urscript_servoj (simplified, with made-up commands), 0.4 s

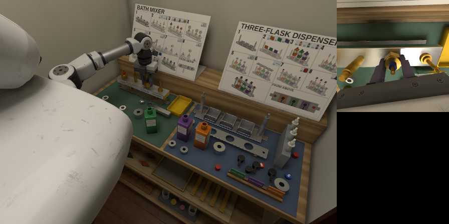R joints -54 98 87 82 82 94 147, 809 128 91, 0 -1 -100, 8 -100 1, 34. Torso joints 601. Camera 97 -315 676, 66 30 -69, 40 -91 -1
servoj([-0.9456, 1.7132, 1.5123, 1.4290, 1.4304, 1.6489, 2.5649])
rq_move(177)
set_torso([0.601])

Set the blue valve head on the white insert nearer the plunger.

servoj([-0.9511, 1.7027, 1.5026, 1.4334, 1.4443, 1.6503, 2.8712])
rq_move(145)
